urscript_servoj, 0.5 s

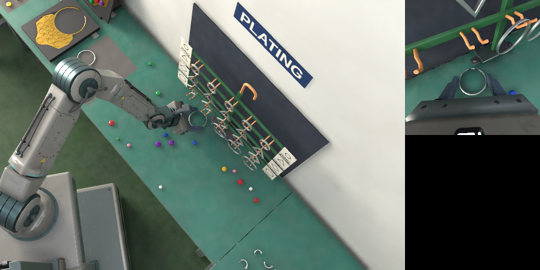R joints 39 60 -26 107 15 -24 24, 312 -579 15, 7 -74 -66, -100 -9 0, 66. Torso joints 502. Base. Camera -181 -359 1485, 28 -15 -95, -21 -97 9
servoj([0.6811, 1.0433, -0.4617, 1.8657, 0.2684, -0.4248, 0.4171])
rq_move(102)
set_torso([0.502])
set_base([0.000, 0.000, 0.0000])

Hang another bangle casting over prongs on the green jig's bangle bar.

servoj([0.5950, 0.9642, -0.4752, 2.0337, 0.3078, -0.4915, 0.4166])
rq_move(125)
set_base([0.000, 0.000, 0.0002])
